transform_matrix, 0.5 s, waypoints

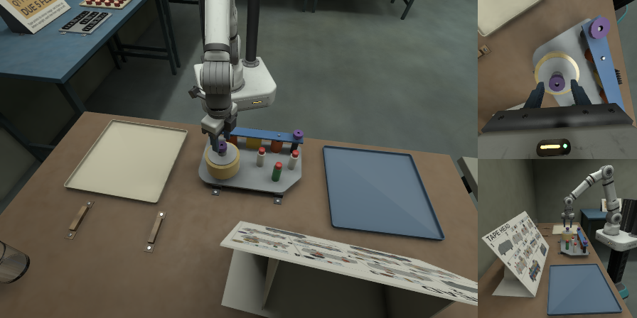R 496 -111 171, 0 0 -100, -70 71 0, 51. Base. Camera 980 -186 721, -59 16 -79, 24 97 2
matrix: -0.713 -0.701 0.000 0.496 -0.701 0.713 0.000 -0.111 0.000 0.001 -1.000 0.171; gripper: 0.051
base: 0.000 0.000 0.000

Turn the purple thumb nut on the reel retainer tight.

matrix: -0.712 -0.702 0.001 0.496 -0.702 0.712 0.000 -0.111 -0.001 -0.001 -1.000 0.263; gripper: 0.070
base: -0.001 0.000 0.000
